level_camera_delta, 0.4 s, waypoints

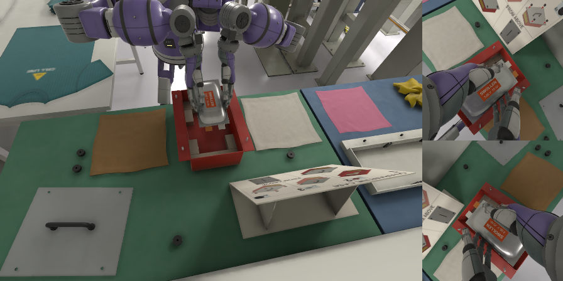R 19 489 506, 76 65 -4, -61 70 -38, 30, tips 68 88 86, 32 129 110, 6 138 117, -21 130 111. L 0 483 502, -74 59 -32, -66 -74 15, 30, tips 69 -88 87, 32 -129 110, 6 -137 117, -21 -130 111. Base. Camera 731, 2 84 54, 100 -2 0

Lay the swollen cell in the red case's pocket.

R505499502500498497485t500500500i500492505m502491506r501497502 L493499500500502503485t500500500i497514508m500505504r500502500 B493499500
